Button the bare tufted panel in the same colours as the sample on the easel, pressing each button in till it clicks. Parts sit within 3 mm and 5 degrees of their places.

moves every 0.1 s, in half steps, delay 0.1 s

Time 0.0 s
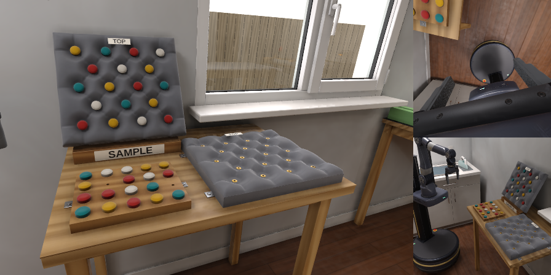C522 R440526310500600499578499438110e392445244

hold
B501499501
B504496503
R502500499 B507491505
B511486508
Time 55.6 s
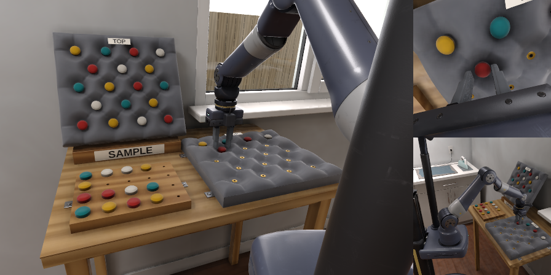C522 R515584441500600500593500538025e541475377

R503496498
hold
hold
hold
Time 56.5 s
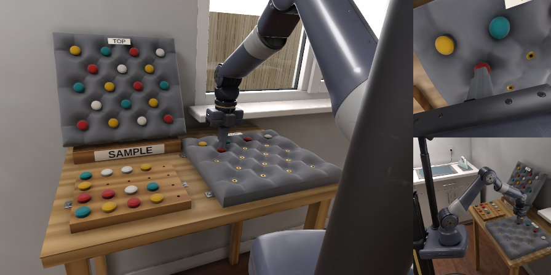C522 R515585441500600500593500538000e541476378

R502512499
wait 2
R502492499
R499474496500500500540
R483466488500500500540
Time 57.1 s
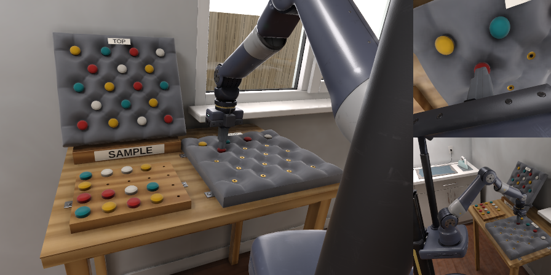C522 R515585441500600500593500538000e541476377

R462472476500500500539
R438482464
R420490455
R411494449
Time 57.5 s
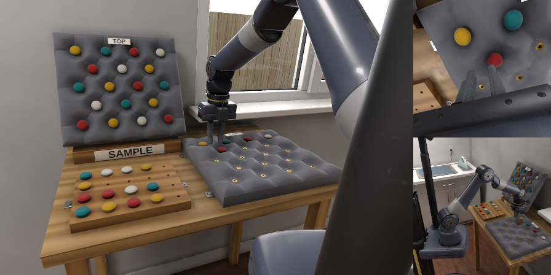C522 R507579437500600500593500538029e537473373

R406496446
R409498446
R406498446
R409498446
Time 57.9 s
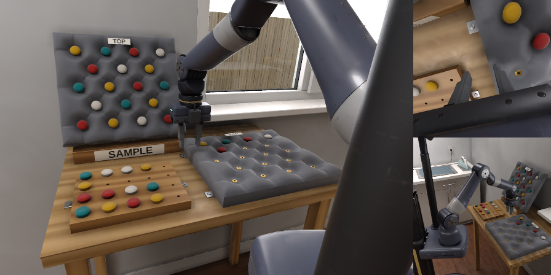C522 R484579424500600500593500537041e525474366

R410498448
R410500448
R410504448
R415512451
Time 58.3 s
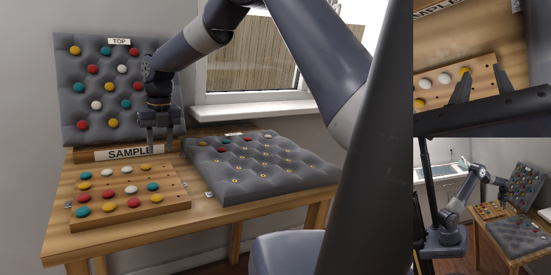C522 R466579414500600500593500537041e517476362

R425514457
R446514468
R467510480
R484504489
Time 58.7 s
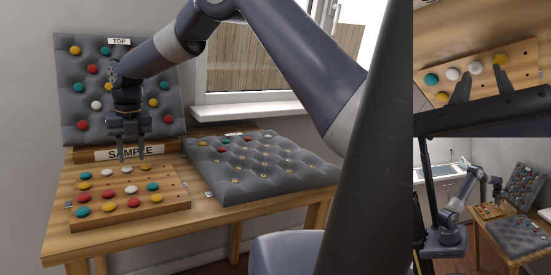C522 R450582405501600500593499537041e508482359

hold
hold
hold
hold
hold
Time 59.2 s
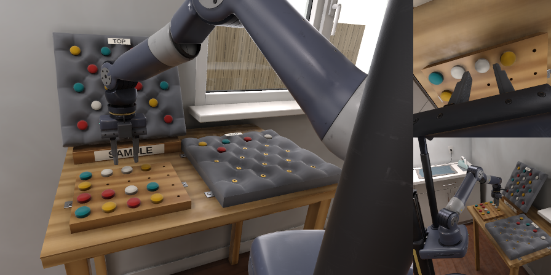C522 R448583404500600500593500537041e507483359

R504498502
hold
hold
hold
R502510499
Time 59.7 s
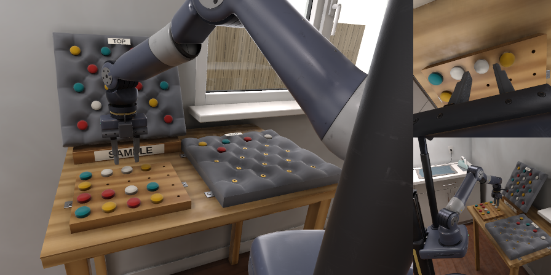C522 R448583405500600500593500537041e507483359

R502522499
R502526499
R502522499
R502518499
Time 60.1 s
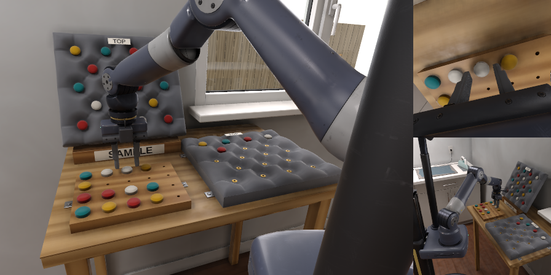C522 R448587405500600500593500537041e506485360

R502510499
hold
hold
R502498499500500500480
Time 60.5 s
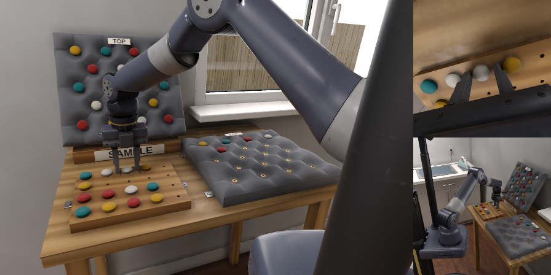C522 R448590405500600500593500537041e505486360

hold
hold
hold
R502496499
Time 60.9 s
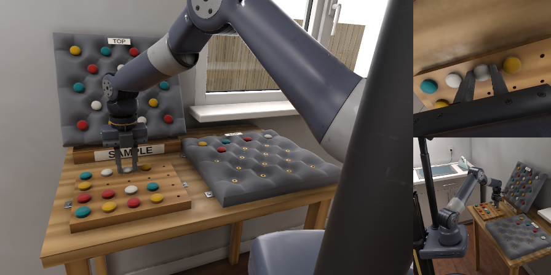C522 R448590405500600500593500537029e505486360

R502484499
R502470499
R503454498
R507444500
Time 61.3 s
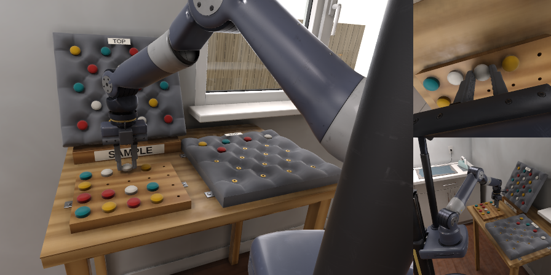C522 R448585404500600500593500537028e507483359

R522448509
R540460520
R564474532
R583486540
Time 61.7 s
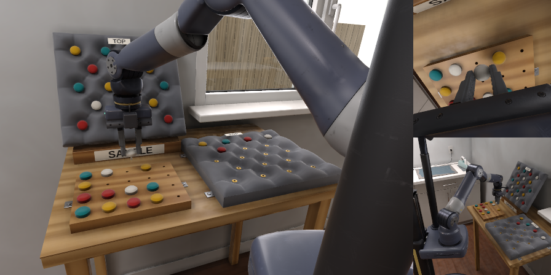C522 R454575408500600500593500538028e513477359

R594494544
R596496547
R596498547
R596498547
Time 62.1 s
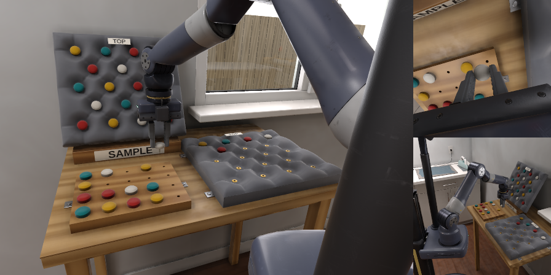C522 R474574418500600500593500537028e524472363

R596498547
R596498547
R594498547
R596498547
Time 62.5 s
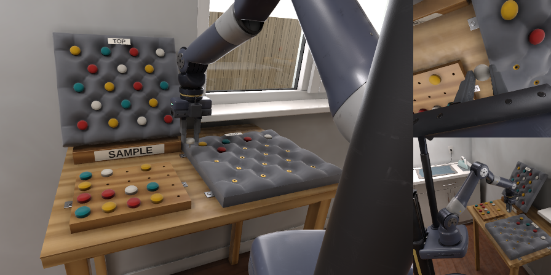C522 R495574428500600499593500538028e534470368

R595500546
R595498546502500499500
R598498546
R594498544
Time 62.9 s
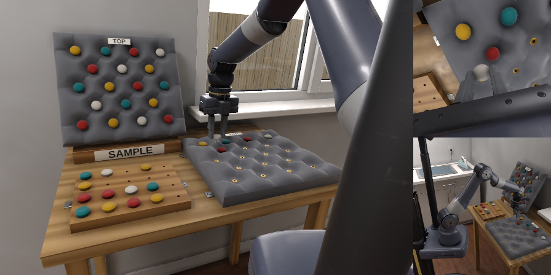C522 R513574437500600500593500538028e541470372

R587498542
R577498539
R559500528
R537498515
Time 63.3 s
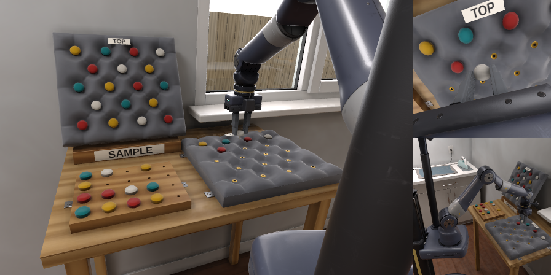C522 R534574448500600500593500538028e551472377

R516498505
R506498501
hold
hold
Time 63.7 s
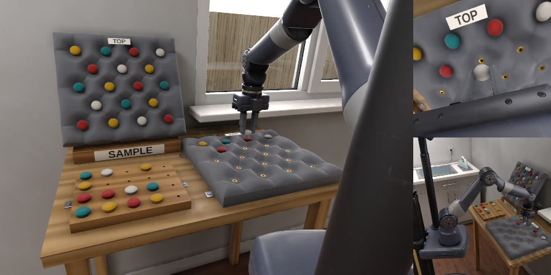C522 R537574449500600500593500538028e552472378

hold
hold
R500498497
R499498496
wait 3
R502522499
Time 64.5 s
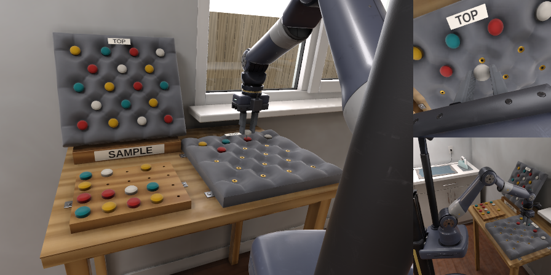C522 R536574449500600500593500538028e552472378

R500544497
R499546498
R500532500
R502522499
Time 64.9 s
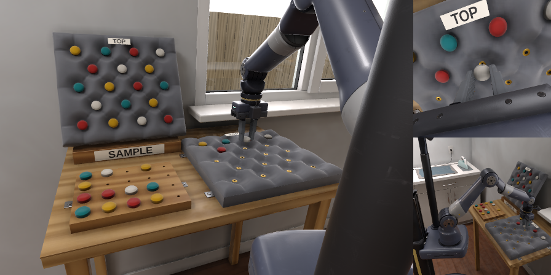C522 R536582449500600500593500538028e551475380

R503514498
hold
R502500499
hold
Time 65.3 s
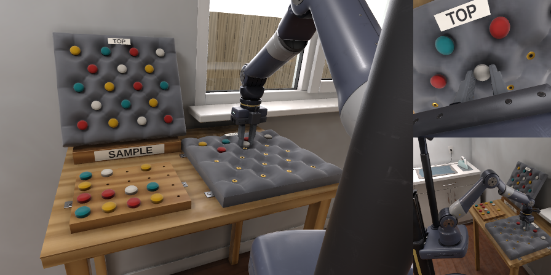C522 R536585449500600500593500538028e551477382

R500498497
R500498497500500500510
R500498497500500500506
hold
R500500497
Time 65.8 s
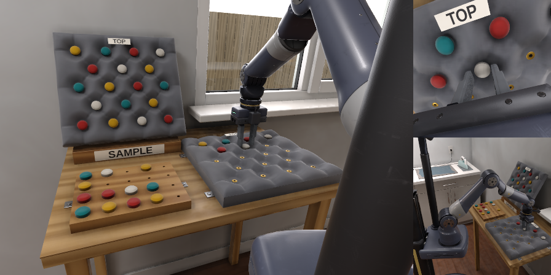C522 R536585449500600500593500538034e551477382

hold
R500496497
R500492497501500502466
hold
R502496499500500500500
R502498499
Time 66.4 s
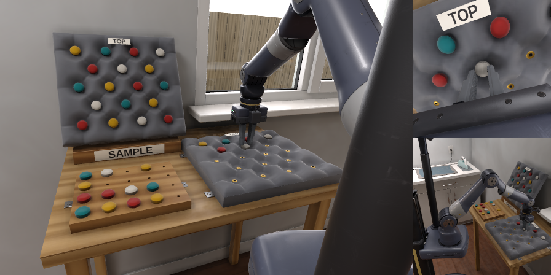C522 R536584449500600500593500538016e551476381

hold
hold
hold
R502506499
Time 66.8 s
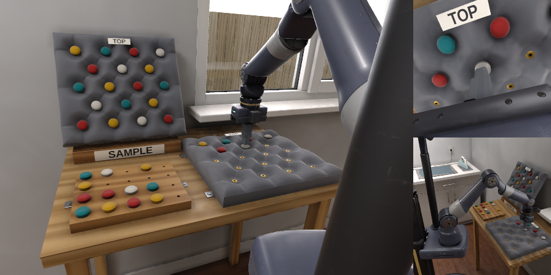C522 R536584449500600500593500538000e551476381

R502512499
R502514499
R503512498
hold
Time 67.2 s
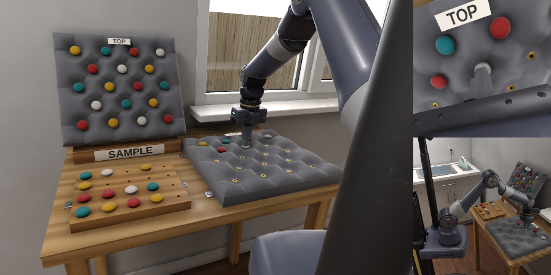C522 R536585449500600500593500538000e551477382

hold
R503492498
R499474496500500500540
R482466489500500500540
R462472476500500500540
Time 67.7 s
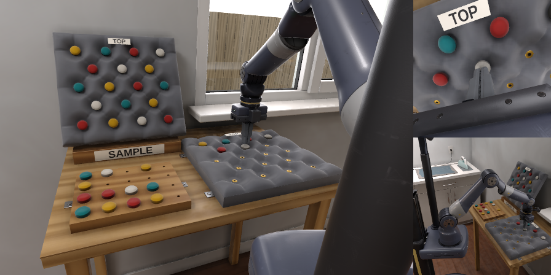C522 R535581448500600500593500538010e550475380

R438482464
R422488457
R411494449
R411496449
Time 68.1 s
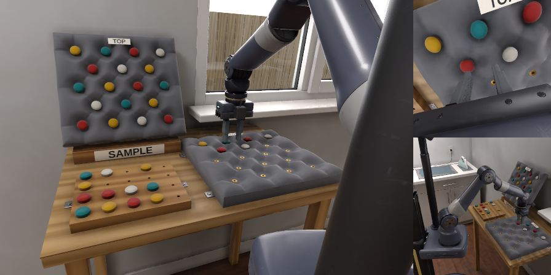C522 R518579440500600500593500538041e543472374

R411498449
R408500449
R410500451
R410498451
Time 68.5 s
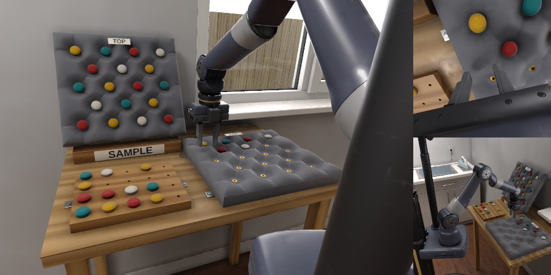C522 R501579430501600500593499538041e536471370

R411498449
R410498448
R412500451
R412504451
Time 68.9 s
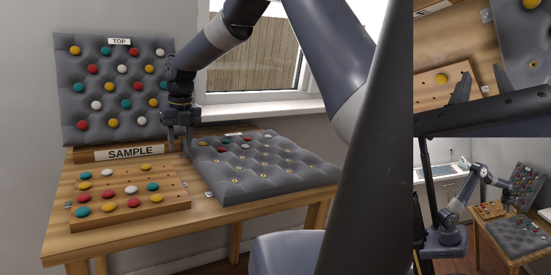C522 R480579420501600500593499538041e526472365

R416510453
R426516459
R447514470
R467510480
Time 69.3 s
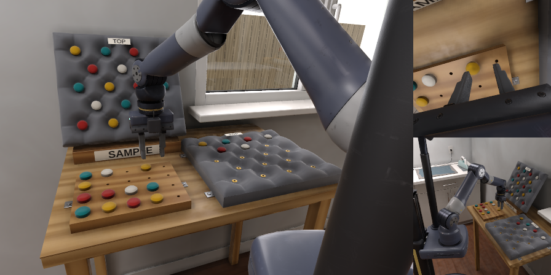C522 R463582411501600500593499538041e516477362

R484504489
R498500497
hold
hold
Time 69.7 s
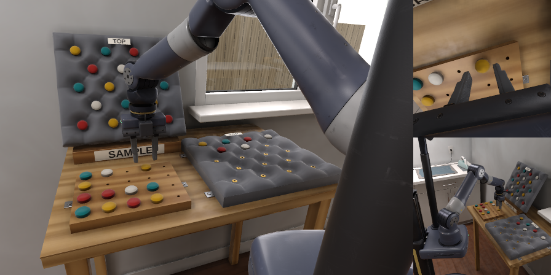C522 R460583409500600500593500538041e513478361

hold
hold
hold
R504498499
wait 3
R502510499
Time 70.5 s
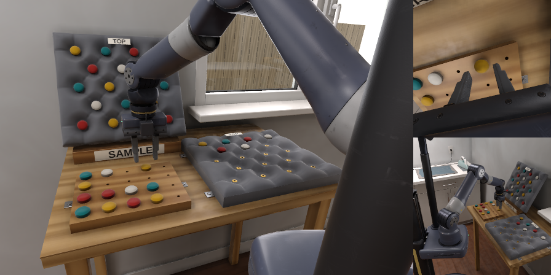C522 R460583409500600500593500538041e513478361

R502522499
R502526499
R500522500
R502516499
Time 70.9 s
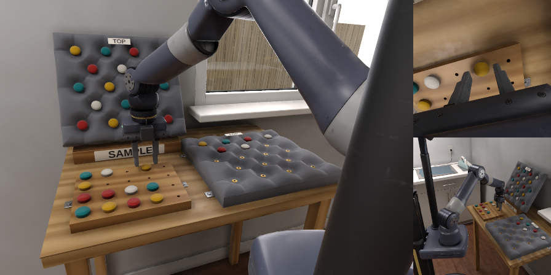C522 R460587409500600500593500538041e512481362

R503508500
R503502500
hold
R502498499500500500480
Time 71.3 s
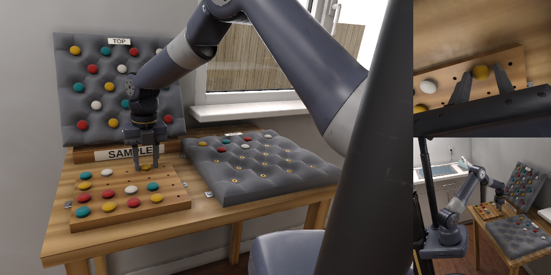C522 R460589409500600500593500538041e512481363

hold
hold
hold
R502496499
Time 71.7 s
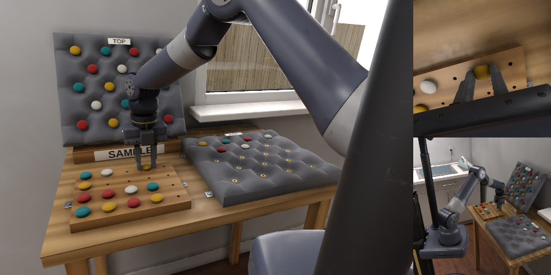C522 R460589409500600500593500538028e511482363

R502486499
R502470499
R502452499
R504444499
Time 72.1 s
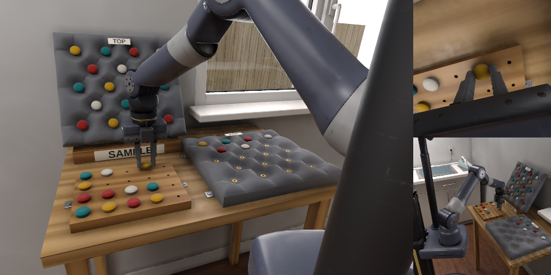C522 R460586409500600500593500538028e512480362

R520450507
R542462519
R566474530
R582484538
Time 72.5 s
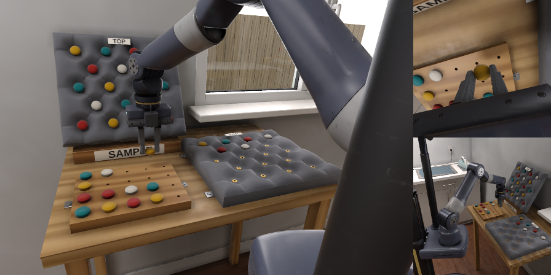C522 R464576411500600500593500538028e517475360

R593492543
R594496544
R595500546
R594498547
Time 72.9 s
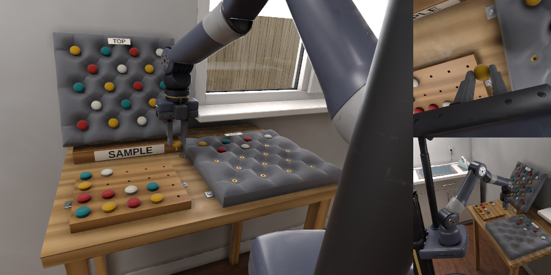C522 R485574422500600500593500538028e530470365

R595498546
R595498546
R597500545
R594500544
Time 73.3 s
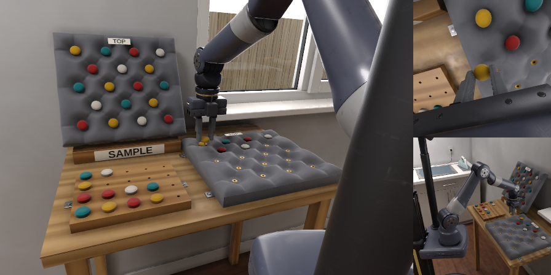C522 R504574431500600500593500538028e537469368

R594498544
R594498544
R594498544
R595498546
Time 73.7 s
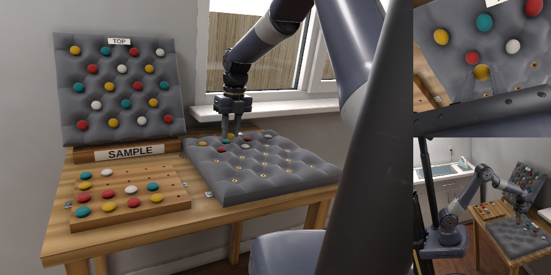C522 R526574442500600499593500538028e549470374

R594498544
R591498544
R589498541
R578498536
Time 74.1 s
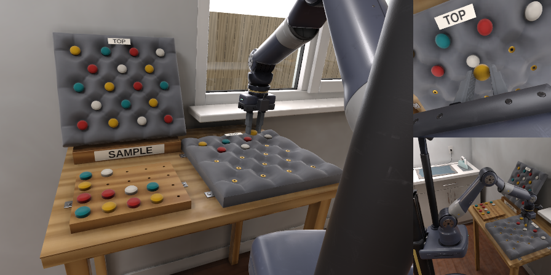C522 R547574452500600499593500538028e558474380

R555498526
R535498516
R519498505
hold
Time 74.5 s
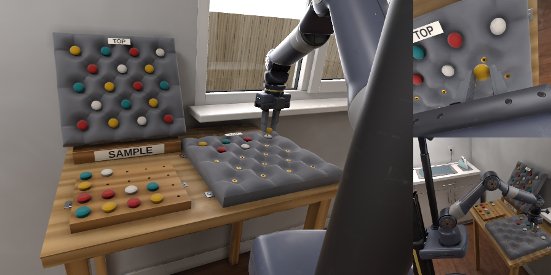C522 R557574457500600499593500538028e562476383

hold
hold
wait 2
R498500497
hold
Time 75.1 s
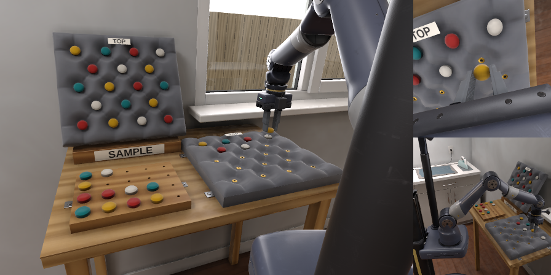C522 R558574457500600499593500538028e562476383

hold
hold
R500520497
R500542497
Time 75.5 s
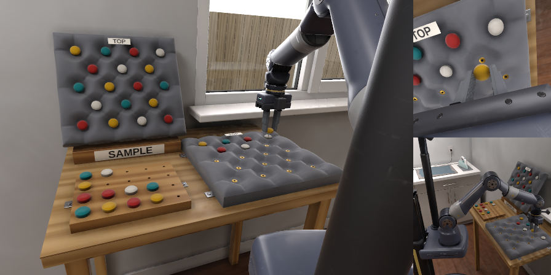C522 R557575457500600500593500538028e562477383

R499546498
R500534497
R500522497
R502514499
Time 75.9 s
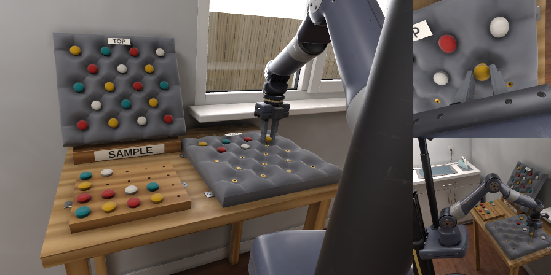C522 R557584457500600499593500538028e561480386

hold
hold
R500498497
hold
R500498497501500502510
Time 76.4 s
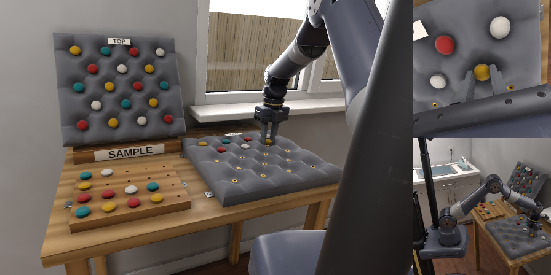C522 R557585457500600500593500538028e561481386

R500498497501500502506
R500498497500500500500
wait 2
R499496496
R499492496500500500466
